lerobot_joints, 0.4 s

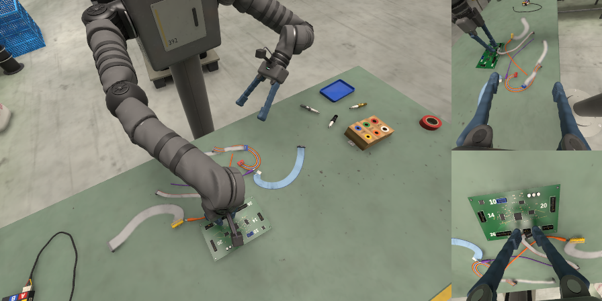R joints 85 12 -93 33 -123 108 -12, 701 -202 47, -9 -2 -100, -2 -100 2, 25. L joints 40 45 -38 125 -121 80 -62, 464 54 153, 19 -76 -63, -96 1 -29, 124. Camera 898 -252 692, -51 22 -83, 51 85 -9
{"right_j1.pos": 84.9, "right_j2.pos": 11.9, "right_j3.pos": -92.9, "right_j4.pos": 32.5, "right_j5.pos": -122.9, "right_j6.pos": 107.8, "right_j7.pos": -12.4, "right_grip.pos": 20, "left_j1.pos": 39.7, "left_j2.pos": 44.5, "left_j3.pos": -37.9, "left_j4.pos": 124.6, "left_j5.pos": -121.3, "left_j6.pos": 80.3, "left_j7.pos": -62.1, "left_grip.pos": 100}

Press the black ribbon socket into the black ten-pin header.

{"right_j1.pos": 84.9, "right_j2.pos": 16.1, "right_j3.pos": -92.6, "right_j4.pos": 41.7, "right_j5.pos": -123.3, "right_j6.pos": 107.9, "right_j7.pos": -7.6, "right_grip.pos": 20, "left_j1.pos": 39.6, "left_j2.pos": 44.5, "left_j3.pos": -37.9, "left_j4.pos": 124.5, "left_j5.pos": -121.3, "left_j6.pos": 80.2, "left_j7.pos": -62.2, "left_grip.pos": 100}
